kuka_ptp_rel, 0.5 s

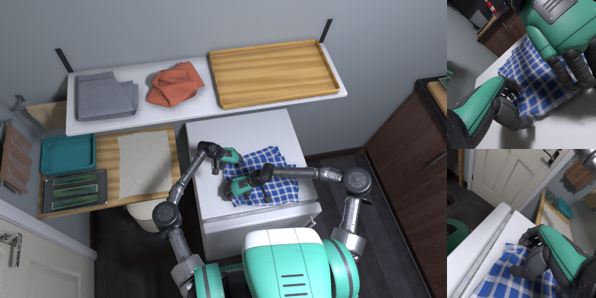R joints -64 146 59 107 124 -34 -39, 431 9 46, 0 0 -100, 1 100 0, 56, tips 15 11 125, 21 82 126, 4 82 126, -13 82 122, -28 84 109. L joints 90 23 -88 63 115 -64 -59, 580 15 46, 0 0 -100, 2 100 0, 55, tips 15 -11 124, 21 -81 125, 4 -82 125, -12 -82 122, -27 -84 110. Torso joints 230. Base. Camera 3 213 1360, 45 -13 -88, -19 -98 4

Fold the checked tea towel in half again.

R: PTP_REL {A1 2.90, A2 -2.34, A3 1.52, A4 1.45, A5 1.59, A6 -3.28, A7 0.22}
R: GRIP(65.2)
R: SET_thumb({thumb_x 0.3, thumb_y -4.9, thumb_z -0.1})
R: SET_index({index_x 0.1, index_y 5.8, index_z -0.3})
R: SET_middle({middle_x 0.0, middle_y 4.9, middle_z 0.0})
R: SET_ring({ring_x 0.0, ring_y 5.3, ring_z -0.1})
R: SET_little({little_x 0.9, little_y 3.8, little_z 0.2})
L: PTP_REL {A1 2.12, A2 1.41, A3 1.11, A4 1.89, A5 -0.25, A6 -1.52, A7 3.07}
L: GRIP(65.1)
L: SET_thumb({thumb_x -0.2, thumb_y 5.4, thumb_z 0.4})
L: SET_index({index_x -0.2, index_y -5.6, index_z 0.2})
L: SET_middle({middle_x -0.1, middle_y -5.2, middle_z -0.2})
L: SET_ring({ring_x 0.5, ring_y -5.2, ring_z -0.4})
L: SET_little({little_x -0.4, little_y -4.7, little_z 0.4})
